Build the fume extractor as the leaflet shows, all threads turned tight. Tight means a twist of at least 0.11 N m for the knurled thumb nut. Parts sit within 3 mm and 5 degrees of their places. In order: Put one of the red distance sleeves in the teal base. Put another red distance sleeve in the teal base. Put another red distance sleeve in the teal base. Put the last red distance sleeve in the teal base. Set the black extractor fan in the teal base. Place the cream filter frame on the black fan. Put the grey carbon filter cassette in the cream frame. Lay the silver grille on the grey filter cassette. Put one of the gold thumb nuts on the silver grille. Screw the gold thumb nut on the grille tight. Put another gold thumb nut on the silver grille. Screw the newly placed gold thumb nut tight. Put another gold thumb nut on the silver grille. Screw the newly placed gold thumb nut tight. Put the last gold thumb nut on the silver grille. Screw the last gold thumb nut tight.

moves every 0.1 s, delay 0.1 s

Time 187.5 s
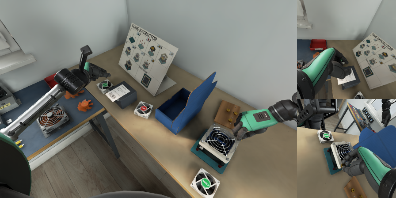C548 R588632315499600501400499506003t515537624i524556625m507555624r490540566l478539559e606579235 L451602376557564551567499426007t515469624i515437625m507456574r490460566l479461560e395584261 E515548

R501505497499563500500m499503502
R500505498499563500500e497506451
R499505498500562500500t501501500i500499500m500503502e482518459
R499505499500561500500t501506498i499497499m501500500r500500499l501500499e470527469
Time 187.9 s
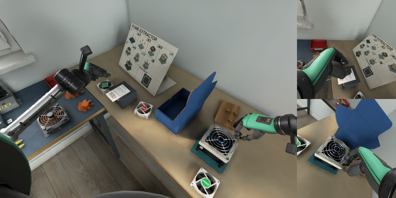C548 R588632315500600500436500577004t514537624i524556625m506556624r490540566l478539559e608580216 L451601376557564551567499426007t515469624i515437625m507456574r490460566l479461560e395584262 E515548

R499505498500561501500t502512496i499494498m500497499r500500497l501500497e461533481
R499505499500562501500t502513496i499494498m500496499e451537495
R499504499500564500500t502513495i499495498m500495499r500500497l501500497
R499504500499564500500r500500497
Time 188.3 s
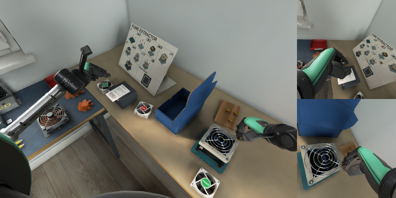C548 R588632315500600500516500599000t514541623i524553624m506556623r490540564l479539557e593593208 L451602376557564551567499426007t515469624i515437625m507456574r490460566l479461560e395584262 E515548

R499504500499564500500t502510496i499496498m500496499r500500497l501501498
R498504500500564500500t501508497i499497499r500500497l500500498e452517543
R498504501500563500500m500497499r500500497l500500498e466507548
R498504501500545500500t501507498i499497499m500497500l500500498e480501536
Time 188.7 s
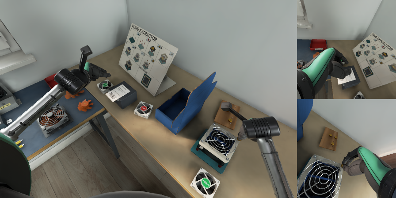C548 R588632315500600500587500550000t515541623i524554624m506556623r490540560l479540554e571604220 L451602376557564551567499426007t515469624i515437625m507456574r490460566l479461560e395584262 E515548

R498503500500521500500r500501498l500501498e490500517
R499503500
Rt501505498i499498499m500497500l500501499
Rt501503498m500499500r499501499l500501499
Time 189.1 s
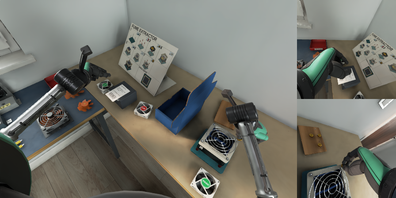C548 R588632315500600500599500512000t515541623i524554625m506556624r491541558l479540552e566604229 L451602376557564551567499426007t515469624i515437625m507456574r490460566l479461560e394584262 E515548

R499500501t500502499i500499499
R498496501500499501500t500503499r499502500l500501500
R499493501500481501500t501507498i499496499m500497499
R501493500500457500500t501508497i499495499m500496499r500501500
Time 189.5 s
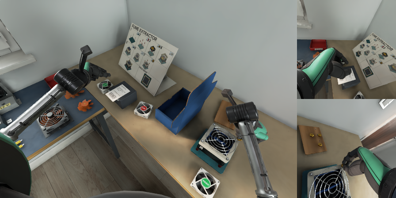C548 R588632316500600499599501513000t515542622i524555624m506555624r490542557l478541551e566604229 L451601376557564551567499426007t515469624i515437625m507456574r490460566l479461560e394584262 E515548

R501496498501442500500t500494502i500503501m500502502r500499504l501498504e545489454
R501498497501438501500r500498508l501497508e552480455
R501499498501437501500
R501498500501437501500r500499504
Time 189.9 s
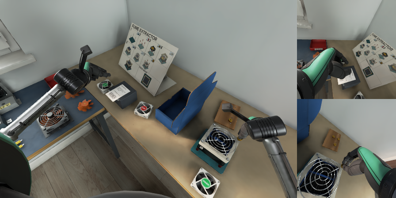C548 R588630315500600498566501575000t515540623i523556625m506556625r490541561l479540555e582600215 L451601376557564551567499426007t515469624i515437625m507456574r490460566l479461560e394584262 E515548

R501498501501438501500r500500502
R501498500500439501500e547460501
R502498500500440501500r500500501
R503498501501441502500e521480526
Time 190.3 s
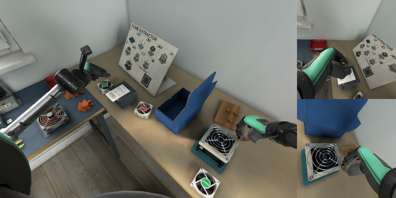C548 R587630315501600498484502599004t515538624i523557625m506556625r490541566l479539559e602585209 L451602376557564551567499426007t515469624i515437625m507456574r490460566l479461560e394584262 E515548

R503499501501440502500
R501499501500438502500
R501501502500437501500
R500506502500437501500
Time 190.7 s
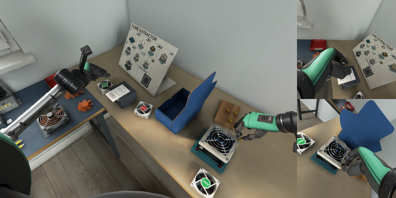C548 R588630315501600500415501553004t515538624i523557625m506556625r490540566l479539559e608579222 L451602376557564551567499426007t515469624i515437625m507456574r490460566l479461560e394584262 E515548

R499508501500468501500
R499506500499515501500
R500506498499550500500
R501505497499562500500
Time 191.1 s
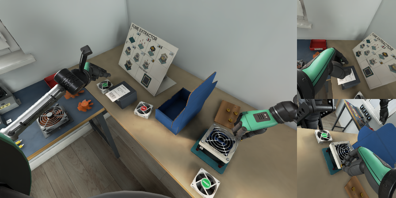C549 R588632315500600501401499515003t515537624i523557625m506554624r490540566l479539559e607579233 L451602376557564551567499426007t515469624i515437625m507456574r490460566l479461560e395584261 E515548

R501505497499563500500m500503502e501503448
R499506498499562500500e486515456
R499506499500561500500e474525465
R499506498500561500500m501503502e464531476
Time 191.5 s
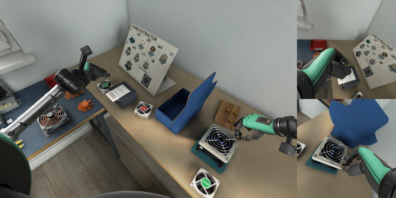C548 R588632316500600500447500585003t515538624i523557625m506555624r490540566l479539559e606582214 L451602376557564551567499426007t515469624i515437625m507456574r490460566l479461560e394584262 E515548

R498506498500562500500m501503503e455536489
R498506499499563501500m501503503e445539503
R498506500499564501500t502499501e440537517
R498506500499565500500m500503503e440530529
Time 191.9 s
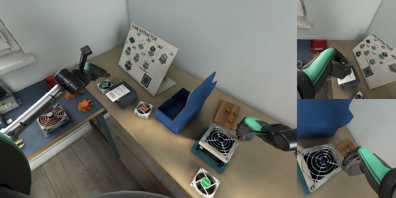C548 R588632316500600500529500596003t515538624i523557625m507556624r490540566l479539559e589595209 L451602376557564551567499426007t515469624i515437625m507456574r490460566l479461560e394584262 E515548

R498505500499565500500e445521539
R498504500500564501500t501499500m500503503e462510547
R498500500500542500500m500503503e488501533
R499496500499495500500t499500500
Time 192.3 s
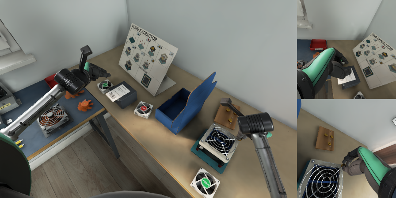C548 R588632316499600500593501537004t516537625i523557625m506557625r490540566l479539559e569604223 L451602376557564551567499426007t515469624i515437625m507456574r490460566l479461560e395584262 E515548

R500494499499457500500e538490468
R501495498500440501500e550482456
R501497498501437501500m500498498e554473460
R501498499501442501500
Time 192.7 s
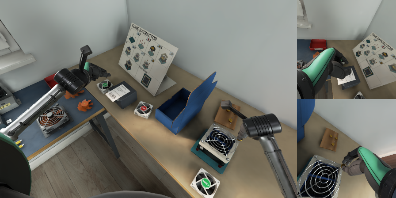C548 R588630315500600498573501569006t515537625i523557625m506559628r490540566l479539559e581600216 L451602376557564551567499426007t515469624i515437625m507456574r490460566l479461560e394584262 E515548

R500498500501465501500
hold
hold
hold
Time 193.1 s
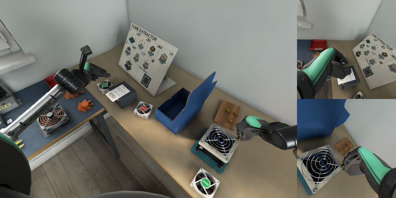C548 R587630315500600499527501596004t515537625i523557625m506557626r490540566l479539559e594592208 L451602376557564551567499426007t515469624i515437625m507456574r490460566l479461560e394584262 E515548

hold
R501500499500491500500
R501500499500479500500
R502500499500463500500
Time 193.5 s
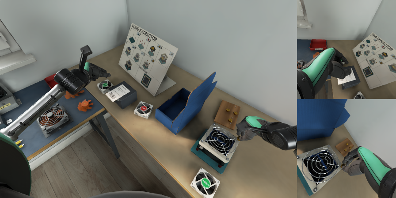C548 R587630315500600499523501597004t515537625i523557625m506557626r490540566l479539559e595591208 L451602376557564551567499426007t515469624i515437625m507456574r490460566l479461560e395584262 E515548

R501500500500449500500e534468506
R502499500500443501500
R502499501500442501500
R502499501500441501500e506495537
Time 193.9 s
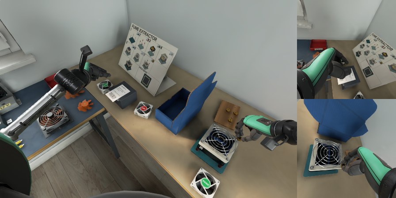C548 R588630315501600499460502592004t515537625i523557625m506557626r490540566l479539559e607580211 L451602376557564551567499426007t515469624i515437625m507456574r490460566l479461560e394584262 E515548

R501499501500439502500
R499502501500437502500
R500506501500438501500
R499508501500472501500
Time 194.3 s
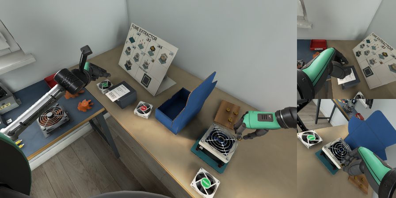C548 R588630315500600500405500531004t515537625i523557625m506557626r490540566l479539559e608579228 L451601376557564551567499426007t515469624i515437625m507456574r490460566l479461560e394584262 E515548

R499506500499519500500
R500506497499552499500
R501505496500562499500
R500505497500562500500e502501448
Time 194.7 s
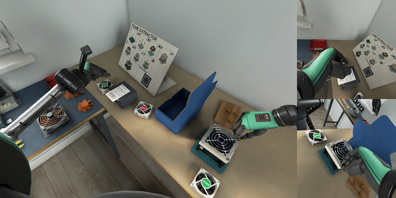C548 R588632315500600500407500537004t514537625i523557625m506555624r490540566l479539559e608579227 L451602376557564551567499426007t515469624i515437625m507456574r490460566l479461560e395584262 E515548

R499506498499560501500t501500499e489512458
R498506498499559501500m500501502e477522467
R498506498499560500500m500502502e466531477
R498506498500561500500t501501500e456537489
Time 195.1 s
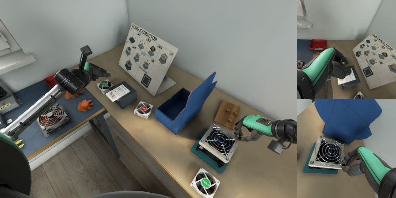C548 R588632315500600500466500594004t514537624i523557625m506555624r490540566l479539559e605583210 L451602376557564551567499426007t515469624i515437625m507456574r490460566l479461560e395584262 E515548

R499506498500563500500m501503503e446541502
R499505499499564500500e440538516
R498505499499564501500e440532529
R498506500499564501500m500503503e443523539
